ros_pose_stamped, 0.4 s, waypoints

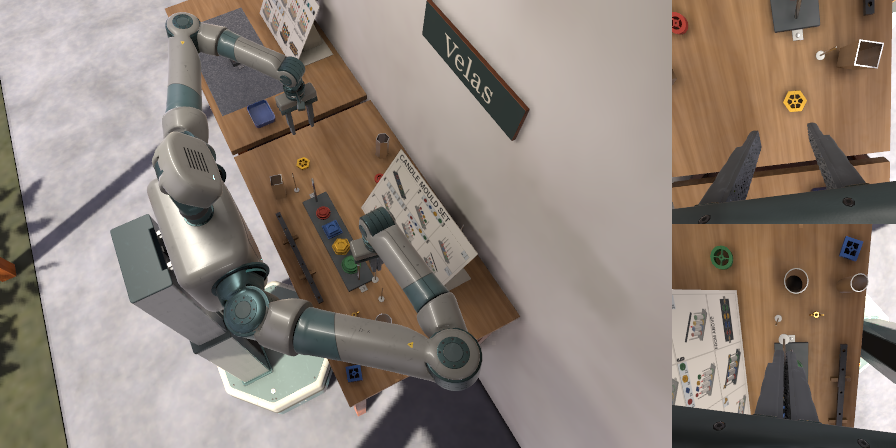R 409 -187 1133, 0 0 -100, -98 17 0, 3. L 444 421 1062, 0 0 -100, -100 -1 0, 60. Base. Camera 166 -588 2335, 15 43 -89, 90 -44 -6
right_pose: {position: {x: 0.4093, y: -0.1865, z: 1.1331}, orientation: {x: -0.643, y: 0.766, z: -0.001, w: 0.001}}
right_gripper: {position: 0.0028}
left_pose: {position: {x: 0.4440, y: 0.4208, z: 1.0618}, orientation: {x: -0.709, y: 0.705, z: -0.002, w: 0.001}}
left_gripper: {position: 0.0602}
base: {forward: 0.0000, left: 0.0000, turn_left: 0.000}

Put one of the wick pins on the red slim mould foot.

right_pose: {position: {x: 0.4034, y: -0.0733, z: 1.1395}, orientation: {x: -0.663, y: 0.749, z: 0.001, w: 0.004}}
right_gripper: {position: 0.0000}
left_pose: {position: {x: 0.4441, y: 0.4212, z: 1.0618}, orientation: {x: -0.709, y: 0.705, z: -0.002, w: 0.001}}
base: {forward: -0.0001, left: 0.0001, turn_left: 0.000}
